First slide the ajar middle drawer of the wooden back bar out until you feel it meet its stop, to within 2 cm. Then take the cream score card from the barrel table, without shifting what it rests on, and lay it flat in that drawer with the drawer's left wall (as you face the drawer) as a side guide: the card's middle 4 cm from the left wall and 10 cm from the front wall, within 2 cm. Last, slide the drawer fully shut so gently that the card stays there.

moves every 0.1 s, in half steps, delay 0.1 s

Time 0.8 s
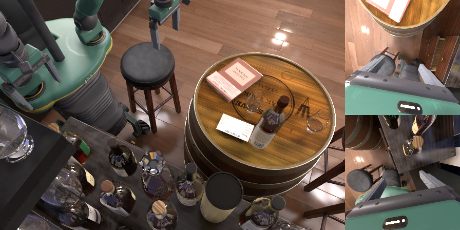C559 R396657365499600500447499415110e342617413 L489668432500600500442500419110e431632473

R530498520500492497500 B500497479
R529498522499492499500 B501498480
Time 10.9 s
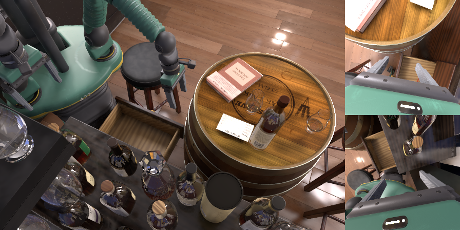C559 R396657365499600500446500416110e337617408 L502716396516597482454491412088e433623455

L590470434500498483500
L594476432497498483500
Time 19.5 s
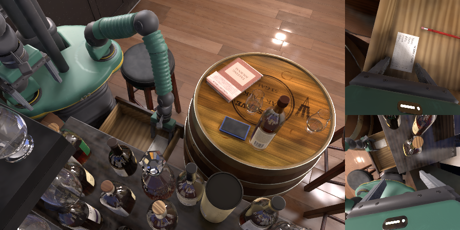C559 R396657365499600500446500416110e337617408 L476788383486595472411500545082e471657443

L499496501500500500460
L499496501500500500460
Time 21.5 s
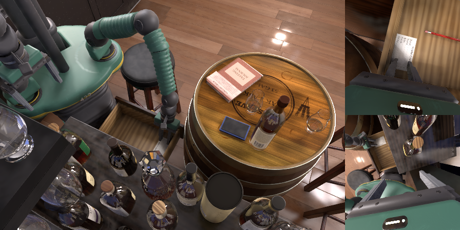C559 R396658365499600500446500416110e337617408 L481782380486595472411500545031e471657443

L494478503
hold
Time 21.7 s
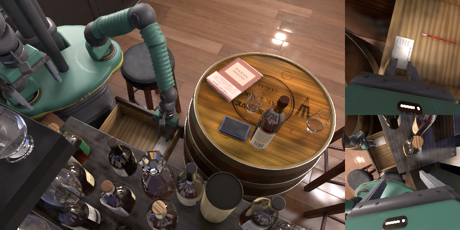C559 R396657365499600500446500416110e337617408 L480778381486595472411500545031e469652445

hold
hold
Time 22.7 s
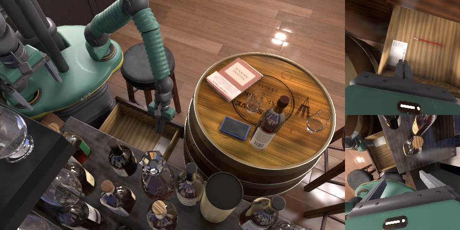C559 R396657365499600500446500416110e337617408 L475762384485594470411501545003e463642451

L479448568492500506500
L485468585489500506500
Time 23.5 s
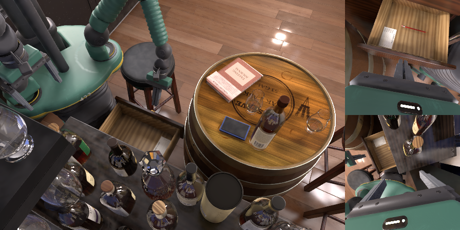C559 R396657365499600500446500416110e337617408 L471758418479587457411500545003e458636486

L493570545492500506500
L489570523492500506500
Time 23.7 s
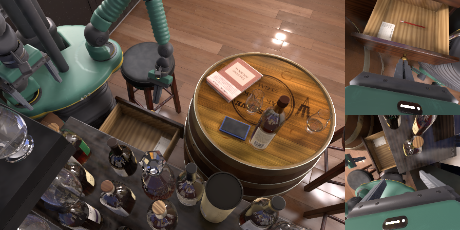C559 R396657365500600500446500416110e337617408 L470765425476585453411500545003e462642494

L489564506493500504500
L491550495496500502500
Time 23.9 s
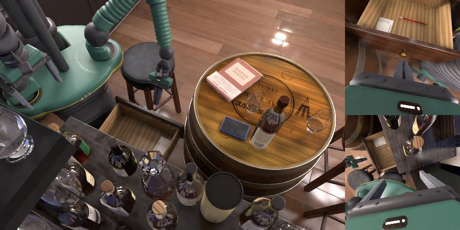C559 R396657365499600500446500416110e337617408 L469773426474583450411500545003e467649499

L494532492497500500500
L496514496
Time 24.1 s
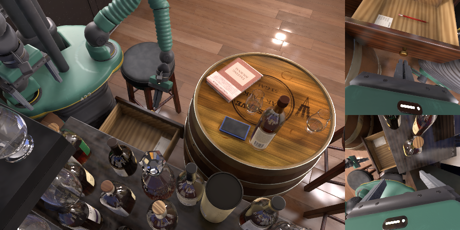C559 R396657365499600500446500416110e337617408 L469778426474582449411500545003e471656501

hold
hold
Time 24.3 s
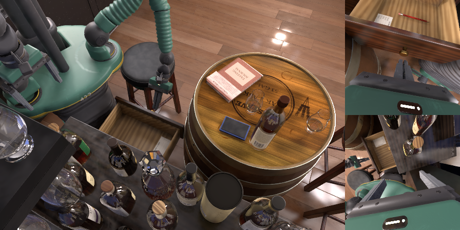C559 R396657365499600500446500416110e337617408 L469779425474582448411500545003e472658501

hold
hold
hold
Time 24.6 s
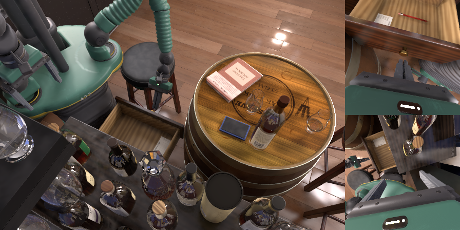C559 R396657365499600500446500416110e337617408 L469779425474582449411500545003e472658501

L497496494
L493496487
L485496475
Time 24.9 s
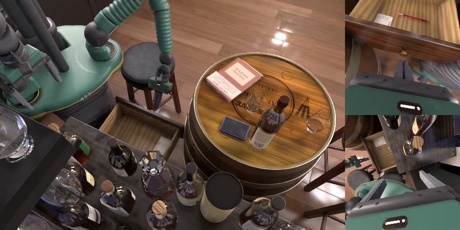C559 R396657365499600500446500416110e337617408 L469779425474582449411500545003e472658500

L478496462
L469496446
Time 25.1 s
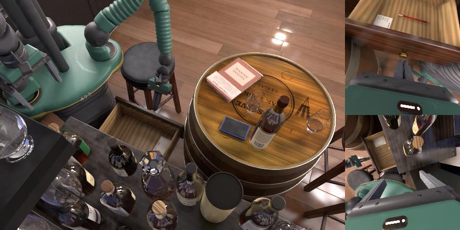C559 R396657365499600500446500416110e337617408 L467779423474582449411500545003e473658499

L460496426500502500500
L452496414
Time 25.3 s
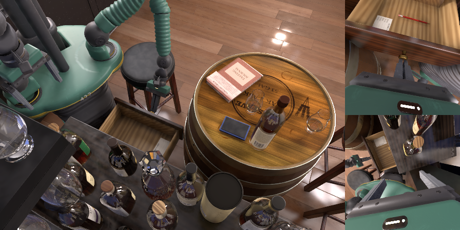C559 R396657365499600500446499416110e337617408 L465779419475582449411500545003e474658495

L451496409
L449496408
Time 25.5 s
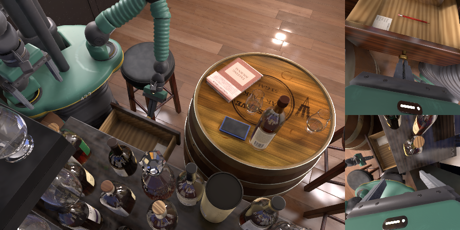C559 R397657365499600500446499416110e337617408 L461779411474582450411500546003e476658487

L449496408
L449496408
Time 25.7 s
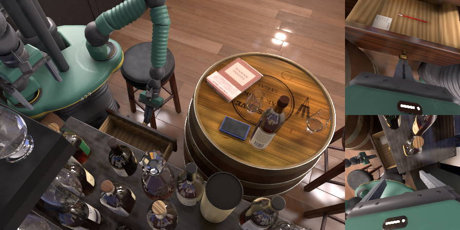C559 R396657365499600500446499416110e337617408 L457780402474583450411500546003e478658479

L449494408
L451494409
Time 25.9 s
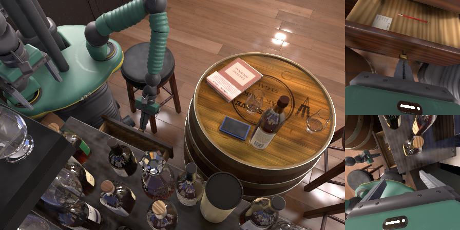C559 R396657365499600500446499416110e337617408 L452780393474583450411500546003e478658470

L452494411
L455494419
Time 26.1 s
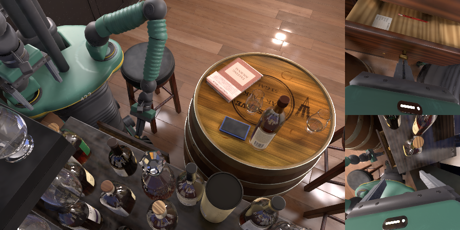C559 R396657365499600500446499416110e337617408 L448780385474583450411500546003e478659461

L463494429
L469494443
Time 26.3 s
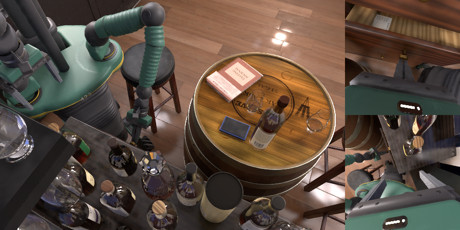C559 R396657365499600500446499416110e337617408 L444780377474583450411500546003e476659453

L475494454
L479494464
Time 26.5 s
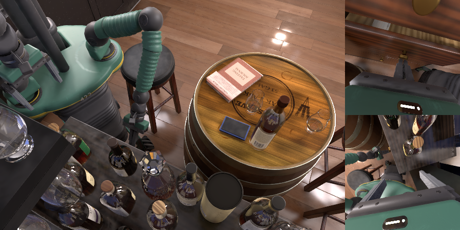C559 R396657365499600500446499416110e337617408 L441780371474583450411500546003e474659448

L482494467
L484494471
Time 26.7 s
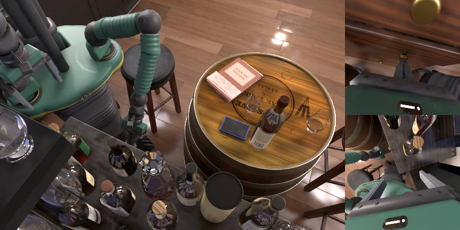C559 R396657365499600500446499416110e337617408 L440780368474583450411500546003e473659445

L485494472
L488494478
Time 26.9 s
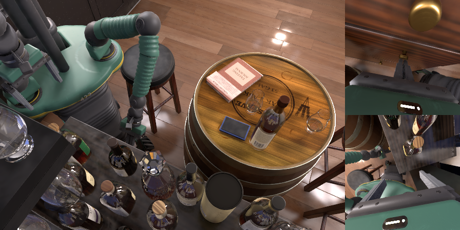C559 R396657365499600500446499416110e337617408 L438780366474583450411500546003e472660442

L488494478
hold
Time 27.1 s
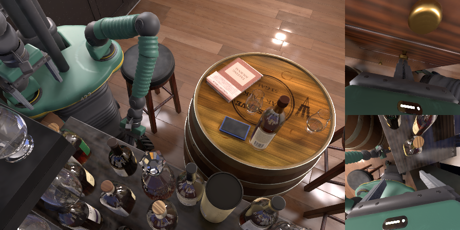C559 R397657365499600500446499416110e337617408 L438780366474583450411499546003e472659442

hold
L495492490
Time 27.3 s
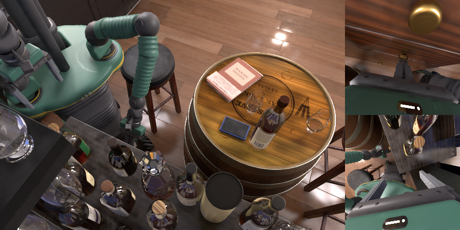C559 R397657366499600500446499416110e337617408 L438780366474583451411499546003e471659441

L502488504496500502540
L514476529496500502540
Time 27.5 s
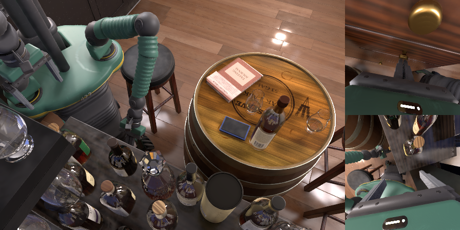C559 R397657365499600500446499416110e337617408 L438780366474583451411500546003e471659441

L527466556497500500540
L537454577497500500540
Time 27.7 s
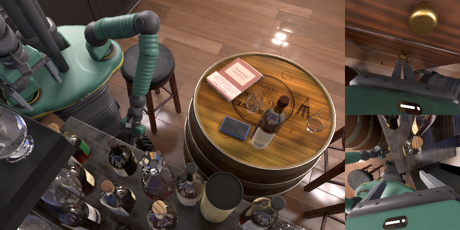C559 R396658364500600500446500416110e337617408 L439778367474583450411500546017e472658445

L542444584499500501540
L539442578500500500540
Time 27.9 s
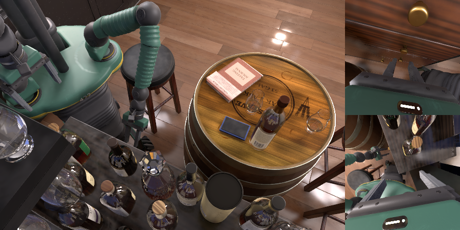C559 R396657364500600500446500416110e337617408 L443773375474582449411500546046e473654454

L531448566500500500540
L521460548501500501535e477468553
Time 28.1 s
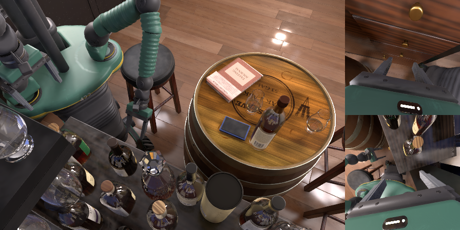C559 R396657365499600500446500416110e337617408 L447767383475582449411501545075e472649465

L515474531e482478530
L506486514e490490513
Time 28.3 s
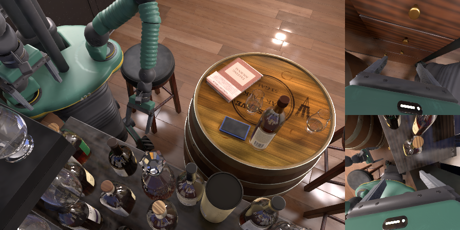C559 R396657365499600500446500416110e337617408 L450763389474582449411500545103e469645471

L502494504e499498504
hold
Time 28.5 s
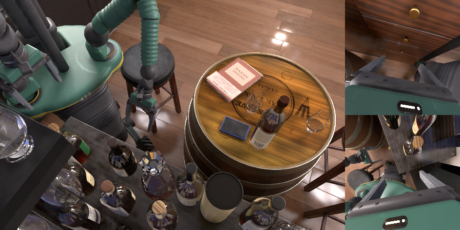C559 R396657365499600500446500416110e337617408 L451762391474582449411500545110e468644473

hold
hold
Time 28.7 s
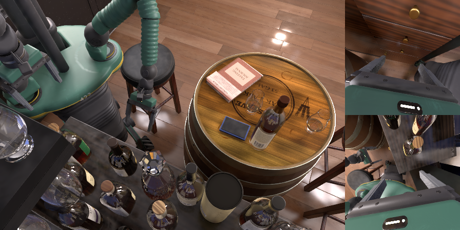C559 R396657365499600500446500416110e337617408 L451762391474582449411500545110e468644473

hold
hold
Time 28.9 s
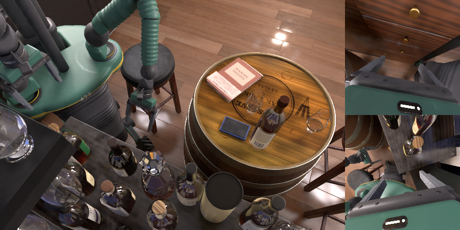C559 R396657365499600500446500416110e337617408 L451762391474582449411500545110e468644473

hold
hold
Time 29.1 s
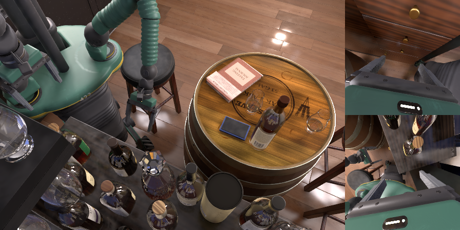C559 R396657365499600500446500416110e337617408 L451762391474582449411500545110e468644473

hold
hold
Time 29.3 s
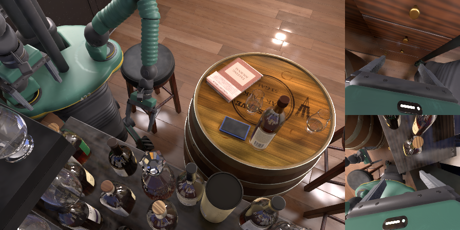C559 R396657365499600500446500416110e337617408 L451762391474582449411500545110e468644473

done
